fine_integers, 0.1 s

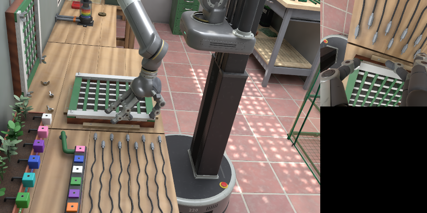R 346 384 853, 5 1 -100, 96 29 5, 69, tips 0 -49 172, 30 118 163, 0 43 173, -30 123 159. Base. Camera 484 1468 1600, -16 -83 -54, -99 10 13
34650,38420,85264,18549,24937,617,6879,0,-4883,17185,3034,11757,16314,0,4326,17279,-3034,12310,15851,0,0,0

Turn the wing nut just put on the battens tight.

36432,36790,85247,17579,25646,625,6221,0,-4168,16726,3034,12439,15648,0,4314,17288,-3034,12536,15627,-7,0,-3
